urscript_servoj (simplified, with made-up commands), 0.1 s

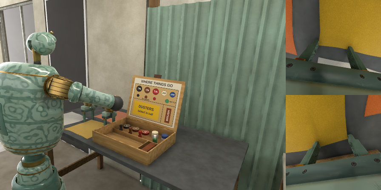R joints 75 24 -87 83 99 -97 -1, 510 -109 23, 1 0 -100, 100 1 1, 73. L joints 78 28 -93 87 100 -92 0, 501 131 21, 1 0 -100, -100 -2 -1, 72. Torso joints 321. Base. Camera -423 -1101 599, 78 58 -23, 60 -80 4
right: servoj([1.3030, 0.4126, -1.5151, 1.4403, 1.7285, -1.6980, -0.0222])
right: rq_move(87)
left: servoj([1.3694, 0.4854, -1.6302, 1.5181, 1.7450, -1.6041, 0.0071])
left: rq_move(88)
set_torso([0.321])
set_base([0.000, 0.000, 0.0000])

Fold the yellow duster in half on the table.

right: servoj([1.2965, 0.4101, -1.5164, 1.4352, 1.7199, -1.6912, -0.0265])
left: servoj([1.3641, 0.4850, -1.6308, 1.5158, 1.7384, -1.5990, 0.0038])
set_base([0.000, 0.000, 0.0004])
